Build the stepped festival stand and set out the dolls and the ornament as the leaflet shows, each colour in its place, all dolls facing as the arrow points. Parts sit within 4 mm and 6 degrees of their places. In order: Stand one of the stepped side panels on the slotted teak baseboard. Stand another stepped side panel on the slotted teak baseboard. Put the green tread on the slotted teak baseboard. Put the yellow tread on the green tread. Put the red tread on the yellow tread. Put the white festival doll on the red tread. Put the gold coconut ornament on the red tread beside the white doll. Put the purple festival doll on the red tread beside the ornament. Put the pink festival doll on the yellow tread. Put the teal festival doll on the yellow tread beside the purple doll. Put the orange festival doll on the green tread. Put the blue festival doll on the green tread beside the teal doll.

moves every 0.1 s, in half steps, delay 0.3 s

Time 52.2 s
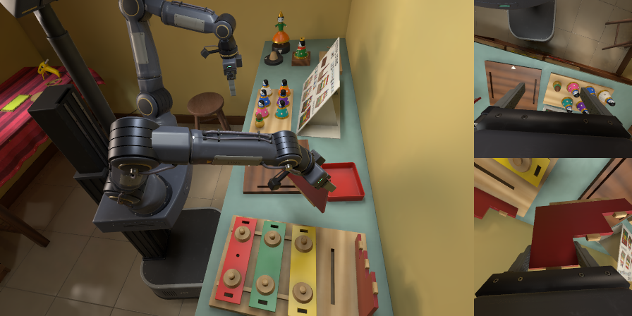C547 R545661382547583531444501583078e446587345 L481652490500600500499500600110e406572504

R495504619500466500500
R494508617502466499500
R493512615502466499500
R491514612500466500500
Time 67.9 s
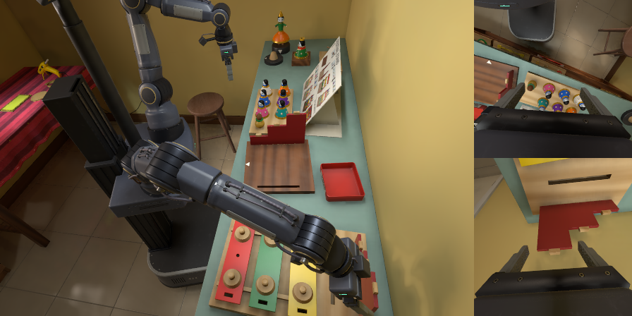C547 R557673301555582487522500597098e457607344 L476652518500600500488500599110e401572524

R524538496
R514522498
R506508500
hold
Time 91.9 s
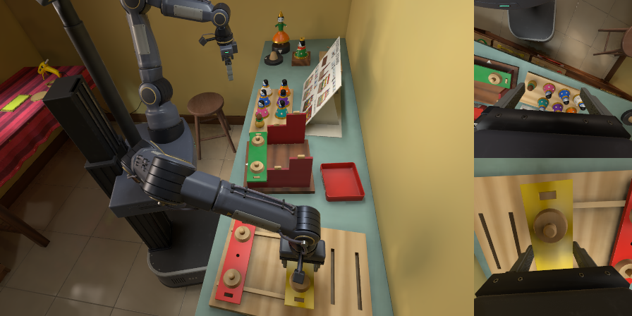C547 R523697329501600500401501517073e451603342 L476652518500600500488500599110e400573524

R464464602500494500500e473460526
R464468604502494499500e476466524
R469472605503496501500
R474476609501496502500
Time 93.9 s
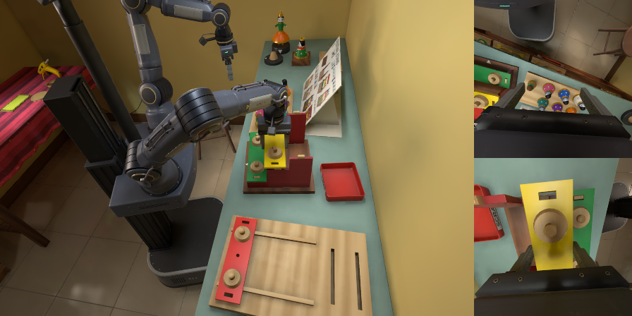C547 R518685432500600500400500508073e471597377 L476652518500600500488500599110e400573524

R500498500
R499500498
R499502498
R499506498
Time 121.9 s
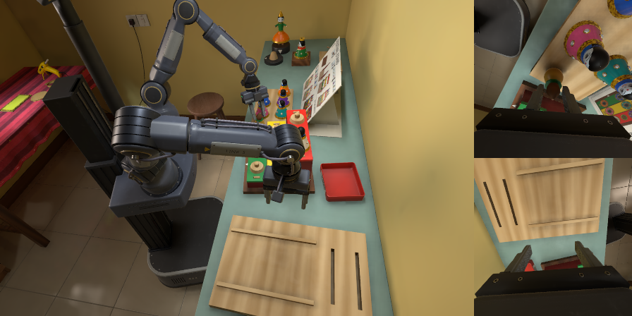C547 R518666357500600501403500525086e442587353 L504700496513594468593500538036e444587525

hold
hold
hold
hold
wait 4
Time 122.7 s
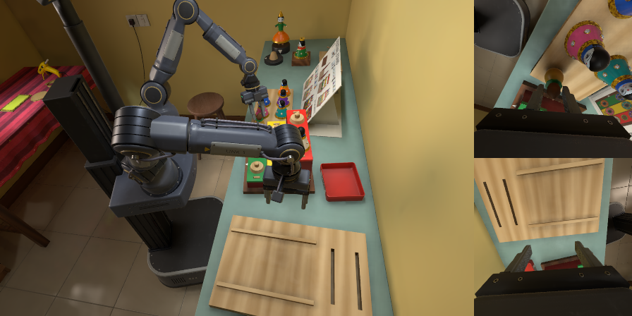C547 R518666357500600501403500525086e442587353 L504700496513594468593500538026e443587525

hold
L498500501500500500490
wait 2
L498480501
L500460500500498500500
L505442490499492498500
L512432477500486500500
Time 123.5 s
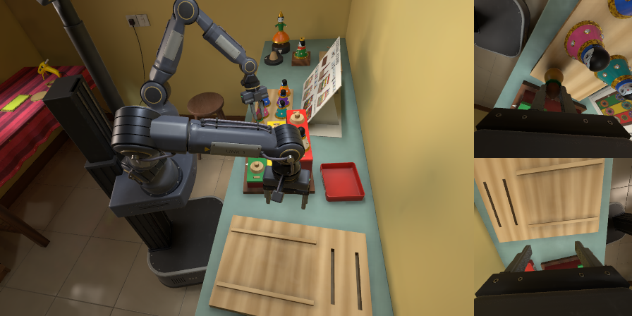C547 R518666357500600501403500525086e442587353 L504698496512594468593501538026e443587525

L521426462500478500500
L530426450500468500500
L534426443500464500500
L535428440500464500500
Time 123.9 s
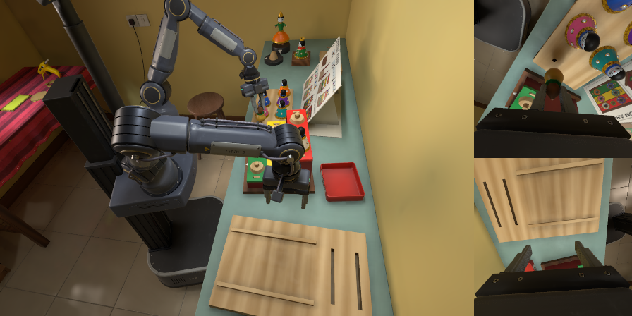C547 R518666357500600501403500525086e442587353 L508683490517594470587500550026e436581520

L533434439500464500500
L533436434500462500500
L532440431500464500500
L532444429499464498500
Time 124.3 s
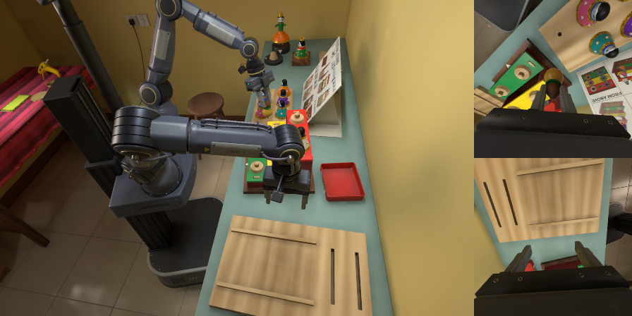C547 R518666357500600501403500525086e442587353 L516668477524594476570500572026e434577510

L533448426499462498500
L534454424500462500500
L536460423500462500500e520514418
L539466424499464498500e523522417
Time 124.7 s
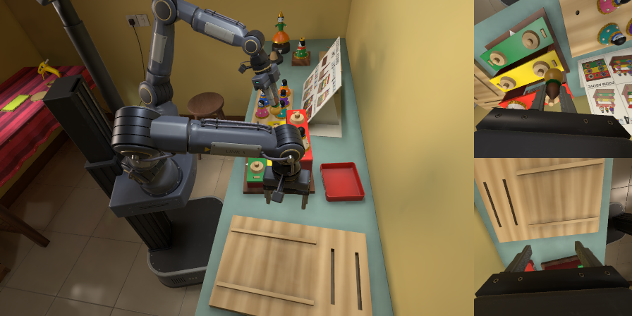C547 R518666357500600501403500525086e442587353 L523657463530594483551500586026e435576498

L542474428499464498500
L544482433500466500500
L540494443500472500500
L531510459499478498500
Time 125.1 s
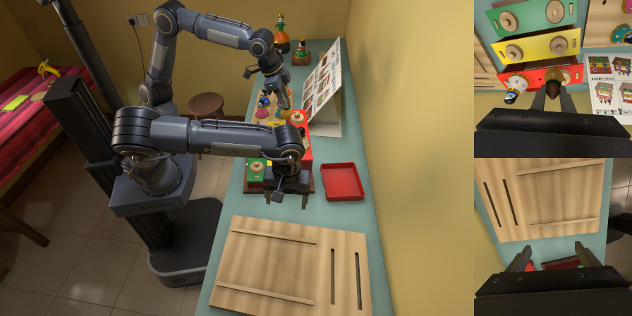C547 R518666357500600501403500525086e442587353 L533650445533594493521500598026e440581480

L518522477497486499500
L506528494
L501518502
L496506501
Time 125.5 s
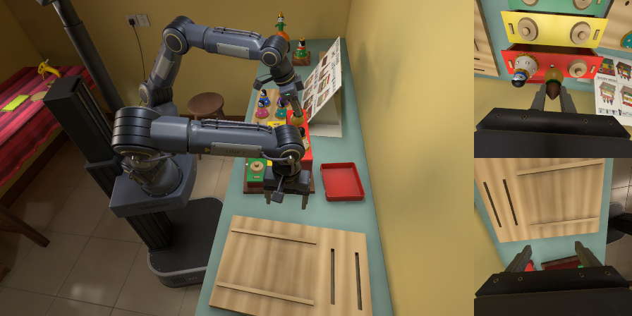C547 R518666357500600501403500525086e442587353 L539652437534594497508500600026e447589470

L496498501
hold
hold
hold
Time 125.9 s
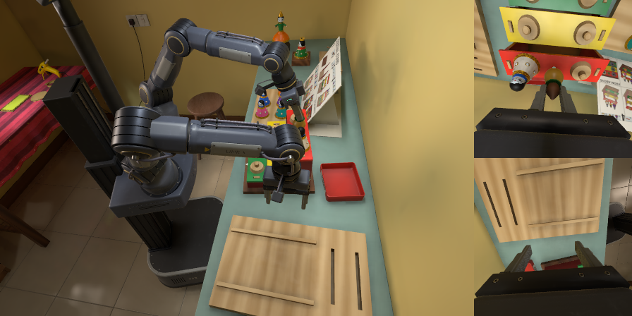C547 R518666357500600501403500525086e442587353 L539654437534594497508500600026e447589469

L497498503
hold
L497498503
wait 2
L496500501
L496502501
L498504501
L499508503498500501500
L499510503
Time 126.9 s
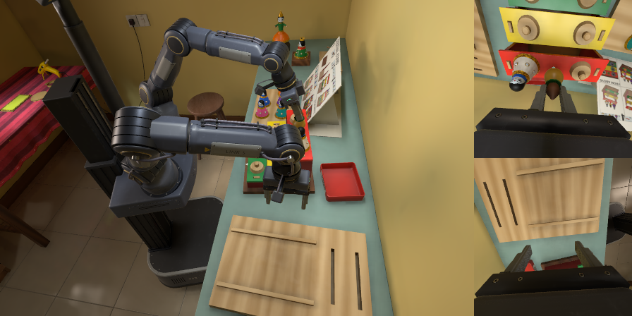C547 R518666357500600501403500525086e442587353 L539655437534594497508500600026e447589469

L496510501
L496510501
L496510501
L497508503
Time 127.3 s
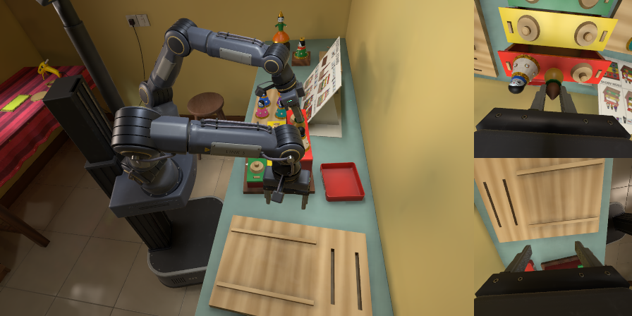C547 R518666357500600501403500525086e442587353 L539657437534594496508501600026e448590470

L499506503
L499504503
L496502501
hold
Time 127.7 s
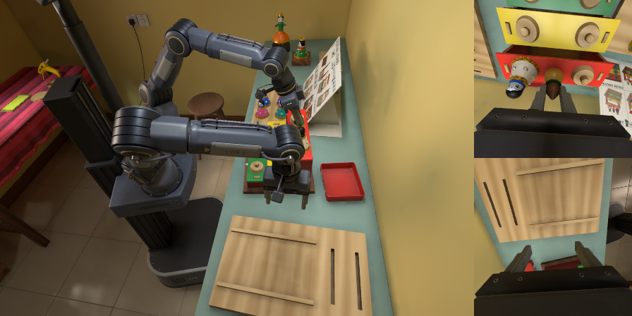C547 R518666357500600501403500525086e442587353 L539659437534594496508501600026e448590469

L497502503
hold
L498498501500500500500
hold
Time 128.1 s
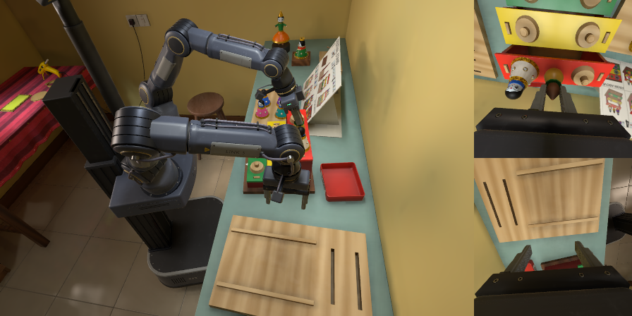C547 R518666357500600501403500525086e442587353 L539659437534594496508501600026e448590469

hold
L497498503
L497498503500500500517
hold
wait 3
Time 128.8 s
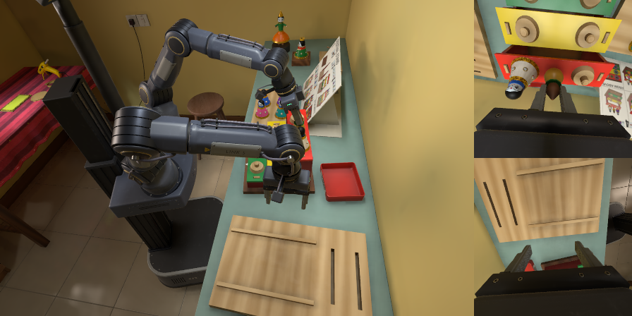C547 R518666357500600501403500525086e442587353 L539659437534594496508501600026e448590469

hold
hold
L490484503
L482464504
L478450509
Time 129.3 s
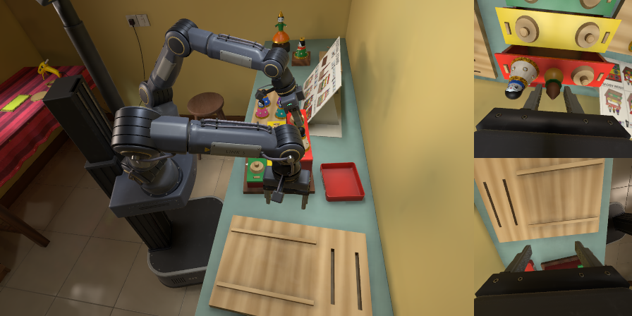C547 R518666357500600501403500525086e442587353 L539659437534594496508501600043e448590469

L480450517500502500500
L483466537500508500500
L487488557500514500500
L492510580500520500500
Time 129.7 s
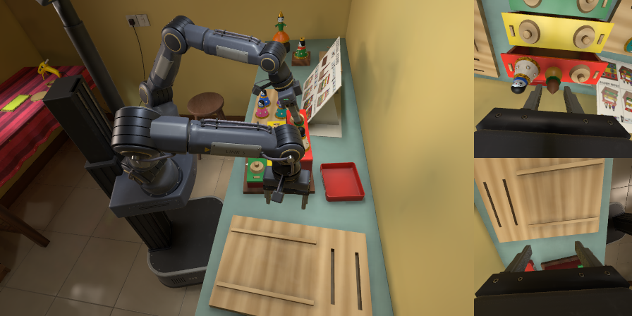C547 R518666357500600501403500525086e442587353 L536652438534594496508501600043e444586472

L495522594500522500500
L495528601500524500500
L497528600500524500500
L497530600500524500500
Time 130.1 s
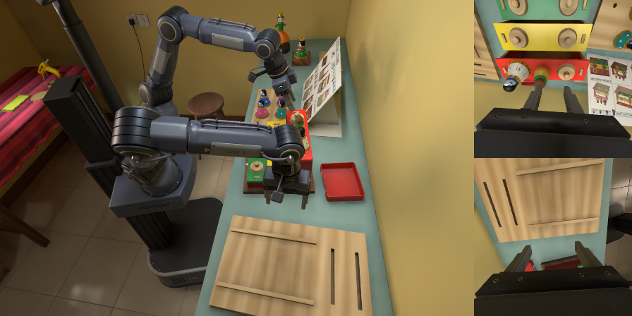C547 R518666357500600501403500525086e442587353 L534651452533594493520501598043e441581484

L497532600500524500500
L496532598500524500500
L497530600500524500500
L497530600500524500500
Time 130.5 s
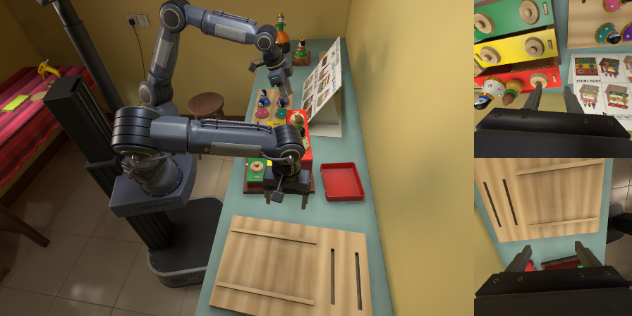C547 R518666357500600501403500525086e442587353 L533658476531594486540501592043e441580499

L497532600502524499500
L496532598501524497500
L497532600499524498500
L497532600500524500500
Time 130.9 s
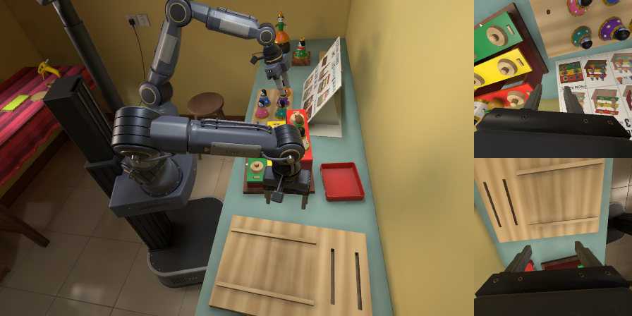C547 R518666357500600501403500525086e442587353 L533665494528594481554501584043e443583513

L498534597500524500500e522532541
L498534597500524500500e522536541
L498532597502522499500
L497534589502522499500
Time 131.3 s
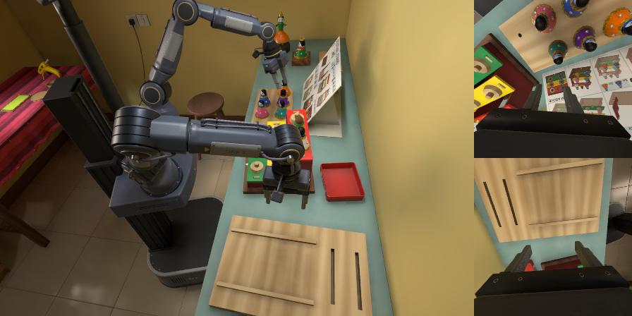C547 R518666357500600501403500525086e442587353 L532672516525594476568500573043e446588524

L498538572500518500500
L502540544499512498500
L504540518499506498500
L503526503
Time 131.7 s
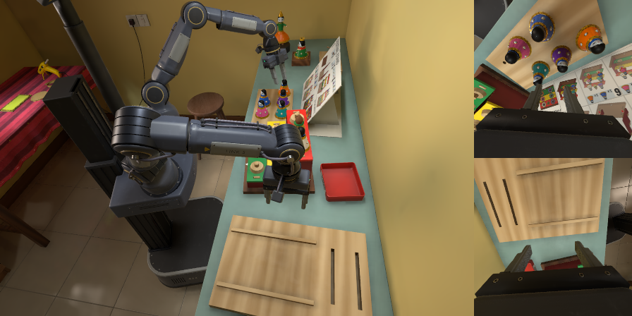C547 R518666357500600501403500525086e442587353 L532680536520594473580500560043e450597533

hold
hold
hold
hold
